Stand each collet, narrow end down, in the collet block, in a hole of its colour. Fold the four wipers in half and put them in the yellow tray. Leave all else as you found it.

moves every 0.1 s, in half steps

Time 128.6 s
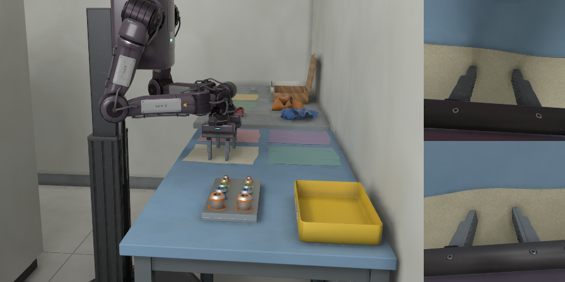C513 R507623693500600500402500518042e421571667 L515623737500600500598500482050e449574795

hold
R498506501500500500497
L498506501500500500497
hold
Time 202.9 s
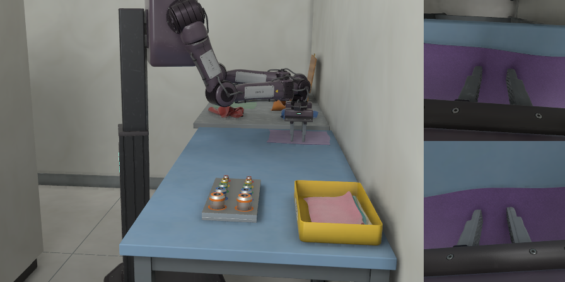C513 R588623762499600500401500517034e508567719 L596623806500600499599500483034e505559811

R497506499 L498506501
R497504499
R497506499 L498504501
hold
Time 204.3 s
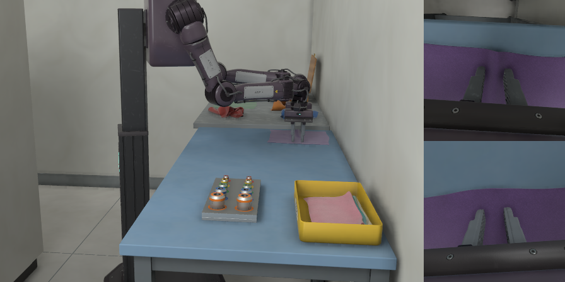C513 R588623762500600500401500517026e508567719 L596623806500600500599500483026e505559811

hold
R497506499500500500495 L498504501500500500495
hold
hold
hold
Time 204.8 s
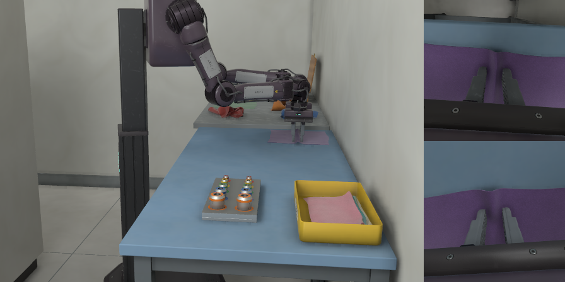C513 R588623762500600500401500517022e508567719 L596623806500600500599500483022e505559811

R497506499498500501495 L497504499500500500496
hold
R499506498500500500500
hold
R497506499500500500496 L496504499500500500495
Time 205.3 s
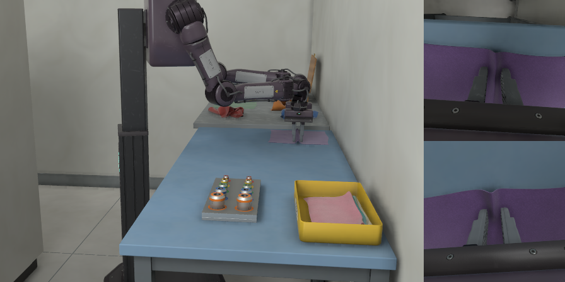C513 R588623762500600500401500517018e508567719 L596623806500600500599500483018e505559811

hold
hold
hold
R497506499500500500493 L498504501500500500493
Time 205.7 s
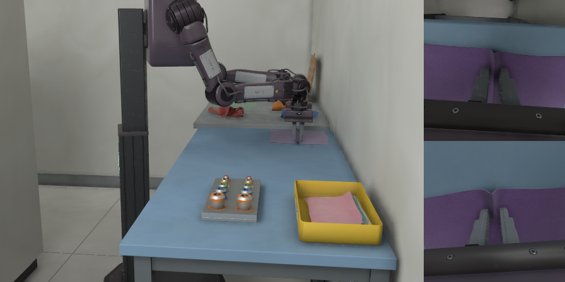C513 R588623762500600500401500517009e508567719 L596623806500600500599500483008e505559811

R497506499500500500493 L498504501500500500493
R497506497 L496504499500500500495
hold
hold
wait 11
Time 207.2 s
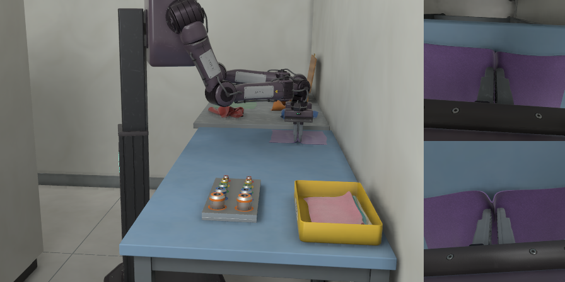C513 R588623762500600500401500517007e508567719 L596623806501600500599499483002e505559811

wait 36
R497504497 L496502501
R497502497 L496500501
R497500497 L496498501
R497498497 L496496499
R497496499500500500495 L496494499
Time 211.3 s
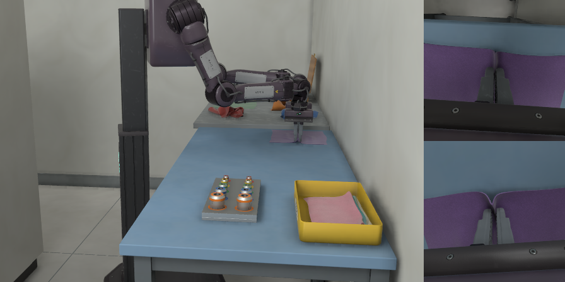C513 R588623762500600500401500517006e508567719 L596623806500600500599500483002e505559811

R497494499 L498494501
R496494499 L498492501
R496490499 L497490499
R495478498 L496480499
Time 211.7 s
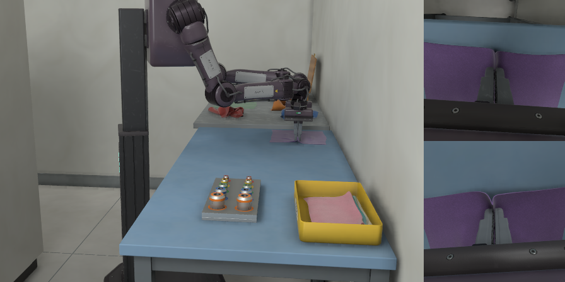C513 R588622762500600500401500517002e507567718 L596622806500600500599500483002e505559811

R495466498499498498500 L493466498
R492452496500494494500 L490452497501494496500
R492442496499490490500 L490442497501488489500
R492438494498488488500 L490438497500488487500
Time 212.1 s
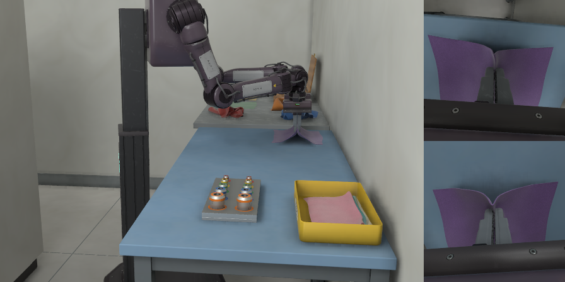C513 R587612761505600500401504513002e506569716 L594612806505600500599495488002e501562811

R490440495500488487500 L488438496501488489500
R489442493500488487500 L479442495501488489500
R486446490500486487500 L468444492500488487500
R479450488500486487500 L456450490500486487500
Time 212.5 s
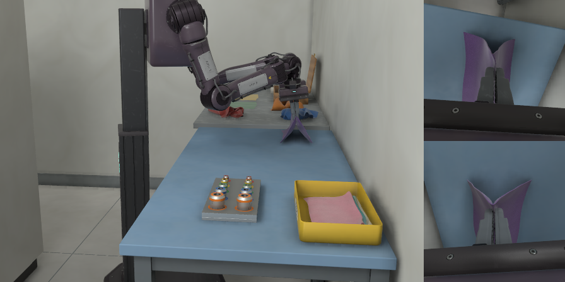C513 R585599760514599501401514503002e503570713 L590599804514599501599486497002e494566812

R473454484500488487500 L451456487500486487500
R469460483500488487500 L446462485501488489500
R465464485501488489500 L442464484501488489500e457516528
R465466485500488487500 L442466484501488489500e457514534
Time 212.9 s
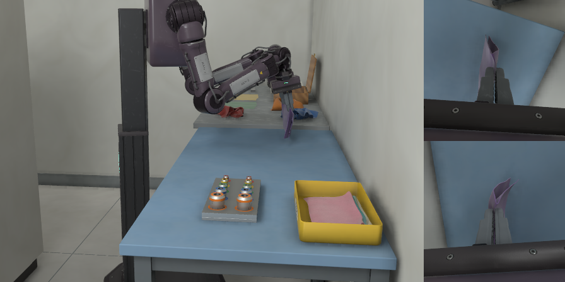C513 R578590756524597503403524494002e497573707 L579590801524597503597476507002e483571816

R465466485500488487500 L444466484500488487500
R469470485500488487500 L446468485500488487500
R475472488499488490500 L451472487501488489500
R480478490500492494500 L458480489
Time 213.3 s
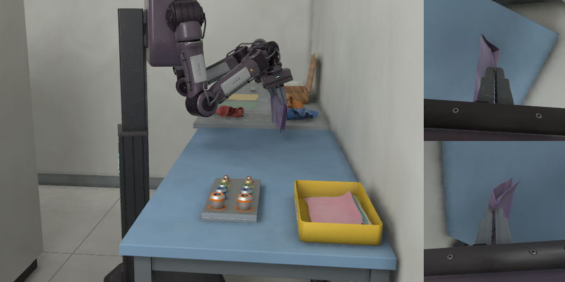C513 R571583753532594505407533484002e491574702 L567583798533594506593467515002e475573824

R487484494 L467484490
R494492496 L481492494500500500500
L493498498
hold
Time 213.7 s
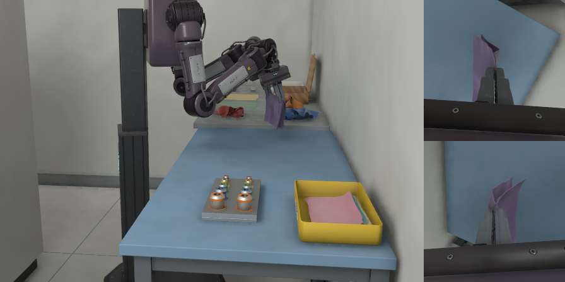C513 R570581752533594506407534484002e489574701 L562581796533594506593466516002e472573826

hold
hold
hold
R496498499
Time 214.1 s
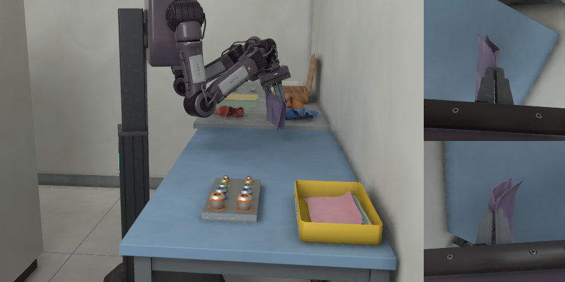C513 R570581752533594506407534484002e489574701 L562581797533594506593467516002e472573826

hold
hold
hold
hold
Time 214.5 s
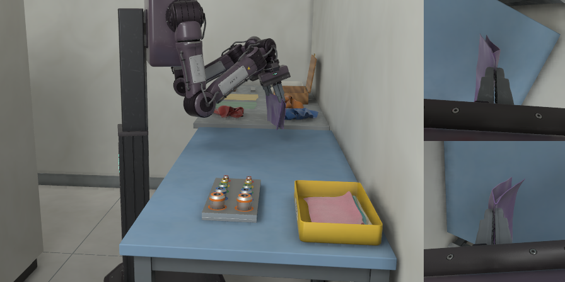C513 R570581752533594506407534484002e489574701 L562581797533594506593467516002e472573826

hold
hold
hold
B500498499
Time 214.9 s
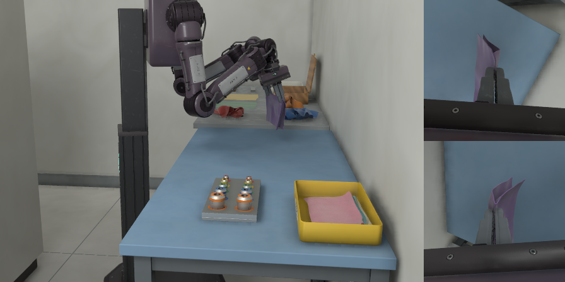C513 R570581752533594506407534484002e489574701 L562581797533594506593467516002e472573826

B499493497
B499487495
B498481492
B498475489
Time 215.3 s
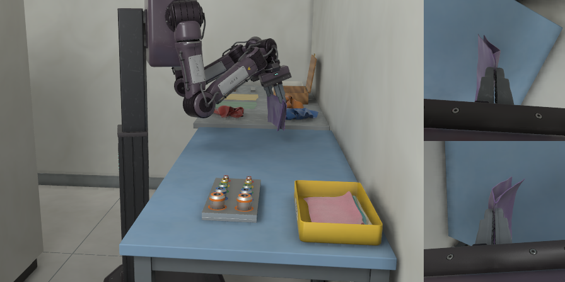C513 R570581746533594505407534485002e489574696 L563581790533594505593467515002e474573821

B497468487
B496463485
B495458483
B495453481
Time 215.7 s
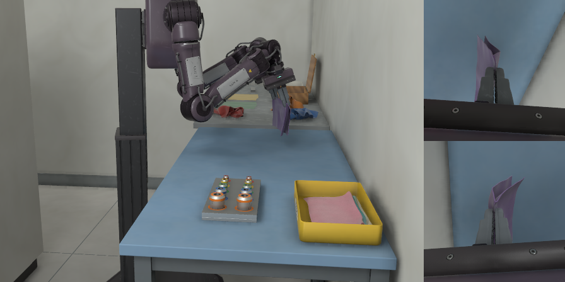C513 R571581724533594504406534489002e487574678 L566581768533594504594467510002e478573803

B495449479
B494446477
B494442475
R497498499 B493439474
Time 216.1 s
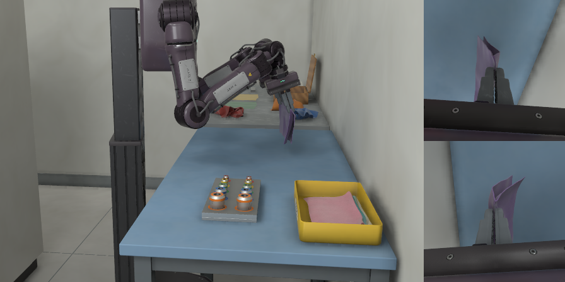C513 R570581691534594502406534496002e483574651 L568581736533594502594467504002e483573777

B493437474
B493435473
B493434473
L497498499 B492434473
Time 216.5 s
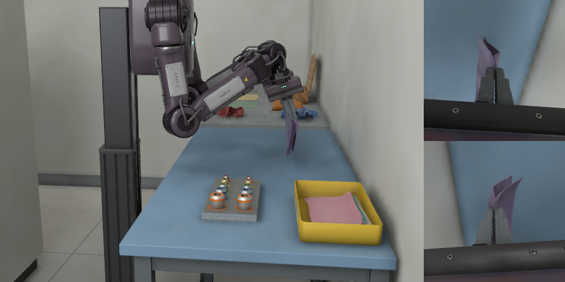C513 R565581652534594499406534504002e475574620 L567581697533594499594467496002e486573745

B492435473
B493436473
B493437473
B493438474
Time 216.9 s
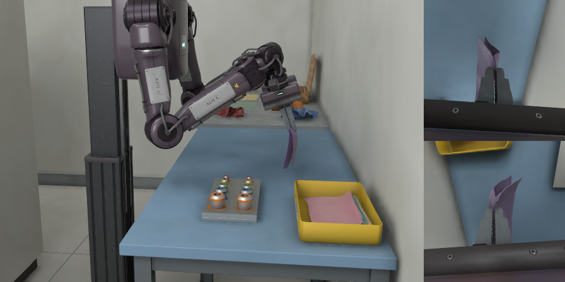C513 R557581614534594496407534512002e465574589 L563581658533594496593467488002e486573713

B494441476
B494445477
B494448478
B495452480
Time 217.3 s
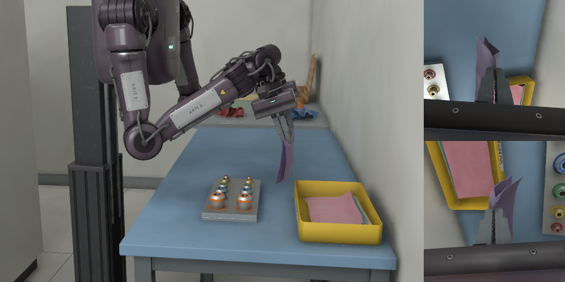C513 R548581581533594494408534519002e454574563 L557581625533594494592467481002e484573685

B496457482
B496462484
B497468487
B497474489
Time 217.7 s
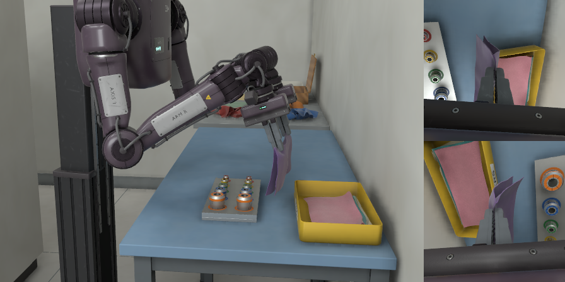C513 R540581559533594492409534523002e446574546 L552581602533594492591466476002e482573666

B498479491
B499485494
B499492497
hold
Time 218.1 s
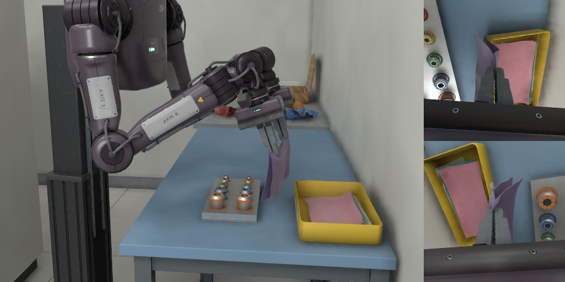C513 R537581550533594492409534525002e442574539 L549581593532594492591467474002e481573659

hold
hold
hold
hold
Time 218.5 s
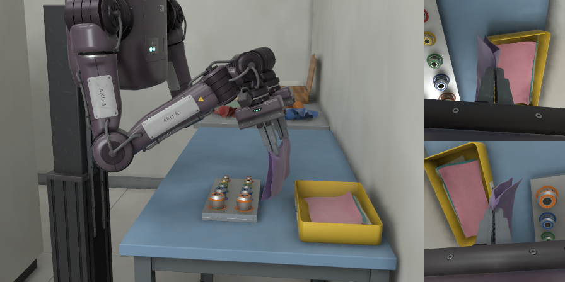C513 R537581551533594491409534525002e442574539 L549581594532594491591466475002e480573659

hold
hold
hold
R501504489500494500500 L493504492500494500500
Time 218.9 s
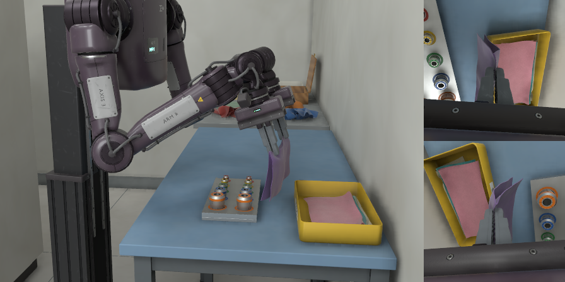C513 R537581550533594491409534525002e442574539 L549581594532594491591466475002e481573659

R504508475500490500500 L486508479500490500500
R505512465499488498500 L485512469499488498500
R505516458499488498500 L485516463499488498500
R505522460499488498500 L486524465498488501500
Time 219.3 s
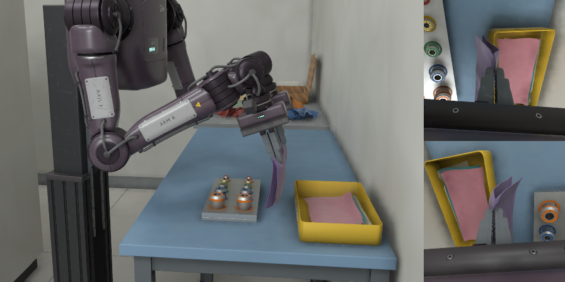C513 R538584543534594494408534517002e440575544 L546584587534594494592466483002e485571659

R508530468497490499500 L490530470498488501500
R510536480498494501500 L498536482
R514540491 L510538492
R522536497 L520538497
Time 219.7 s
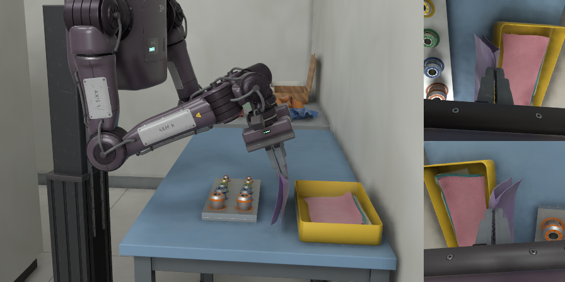C513 R541592538534594496407534512002e439575545 L547592582534594496593466488002e486571659

R530530496499500498500 L528532497
R534526495 L535526496
R537524496 L539524495
R539522495 L539522495
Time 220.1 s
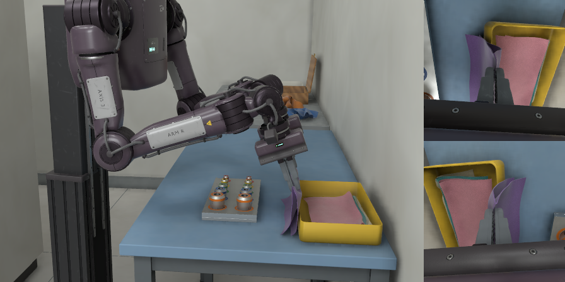C513 R549598537534594495407534512002e444574543 L554599581533594496593466488002e486571655

R539522495 L539522495
R539520497 L539520497
R539518497 L539518497
R541514496 L543516496
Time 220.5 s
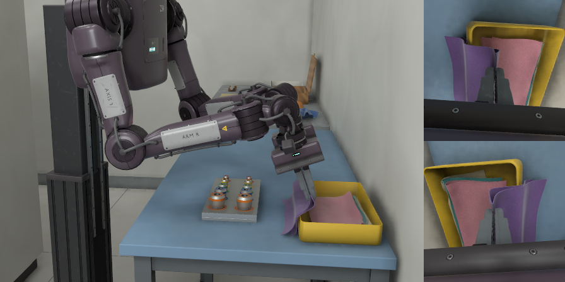C513 R558604536534594495407534512002e451573541 L564604580533594496593466488002e488571650

R543512496 L542514494
R542512494 L542512494
R542510494 L543510496
R543510496 L543510496
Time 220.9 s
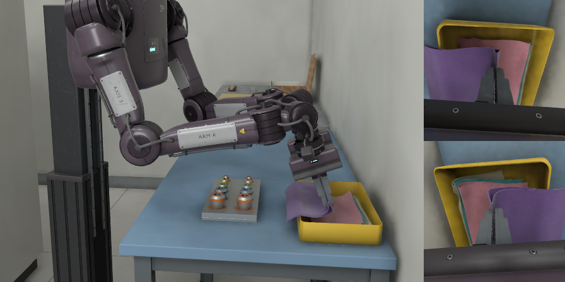C513 R568607535534594495407534512002e460570539 L574607579533594496593466488002e492569645

R543512496 L541510496
R542514494 L541514496
R540514494 L540516494
R535514496 L537516496
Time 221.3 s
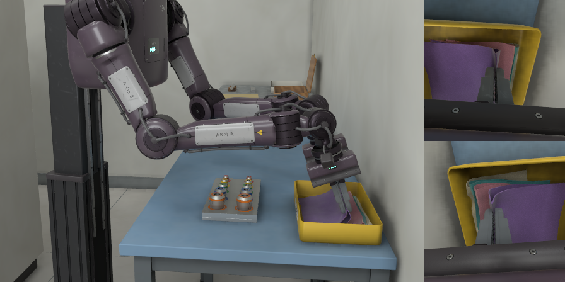C513 R578610533534594495407534512002e469565538 L584611578533594496593466488002e497565640

R530514496 L531514498
R525512498 L523512498
R516508499 L516508499
R506504500 L508502499
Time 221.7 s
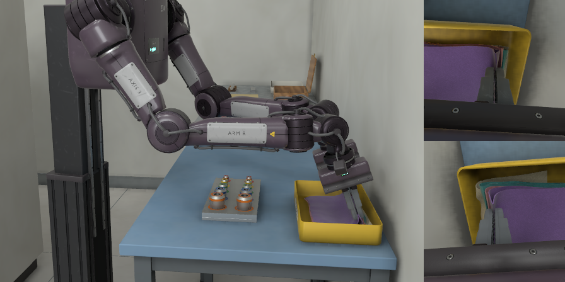C513 R585614532534594495407534512002e475562537 L590614577533594496593466488002e500563637

L501500502
hold
hold
hold
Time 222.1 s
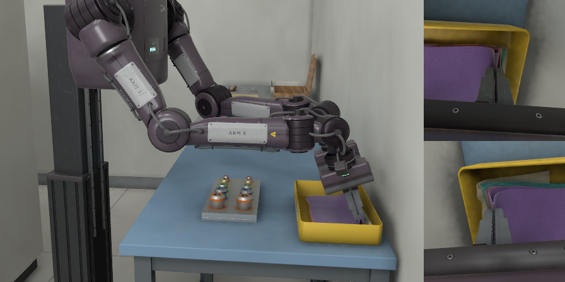C513 R585614533534594495407535512002e475562537 L590614577534594495593466488002e501563637

R498498501 L498498501
hold
R498498501 L498496501
L498496501
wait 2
R498498501500500500518 L498498501500500500518
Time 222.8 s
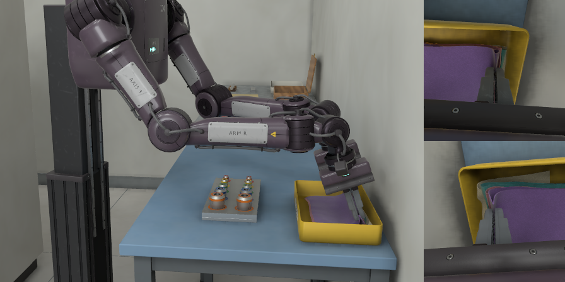C513 R585614532534594495407535512002e475562537 L590614577534594496593466488002e501563637

hold
hold
hold
hold
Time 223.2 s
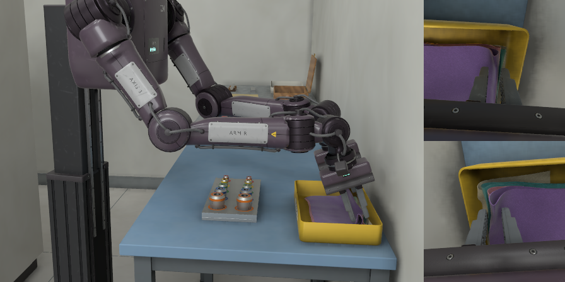C513 R585614532534594495407534512020e475562537 L590614577533594496593466488020e501562636

hold
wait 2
R498494501 L496496501
R496478499 L496482501
R492458501 L494464502
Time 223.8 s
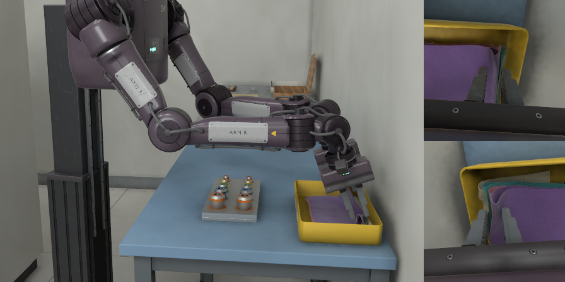C513 R585612532534594495407534512020e475562537 L590612577533594496593466488020e501563637

R486442503 L491446503
R479436507500500500540 L483438506499498498540
R463444515500500500540 L469444513500498500540
R446458521500500500540 L456456519500500500540
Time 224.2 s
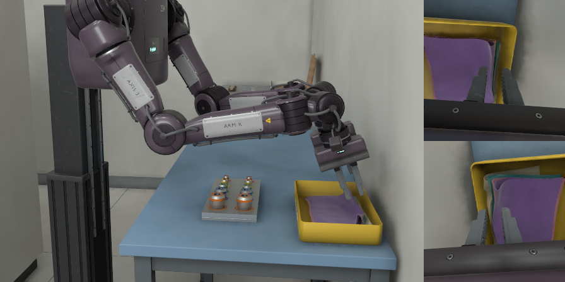C513 R580599534534594495407535512020e471564539 L586600578534594496593466489020e499564639

R436470524500500500540 L447468523500502500540
R433478527500500500540 L440476527500502500540
R431482528501504502540 L439480525500504500540
R431480528501508502540 L441480525501506502540
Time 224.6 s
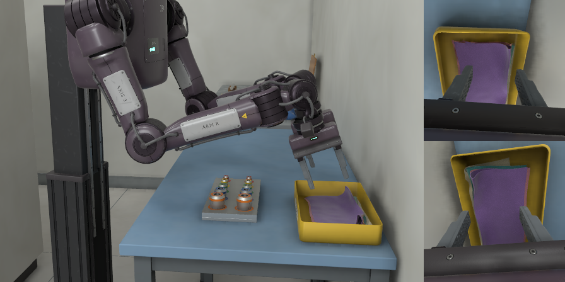C513 R565594540535594495407535513077e460570541 L574594583534594494593465487060e492569646

R433480527501508502533 L441480525503508501540
R433482525500508500500 L440480527502508499540
R431482526500508500500e453512487 L440480527500508500527e467512533
R431482528501508502500 L440480527500508500500
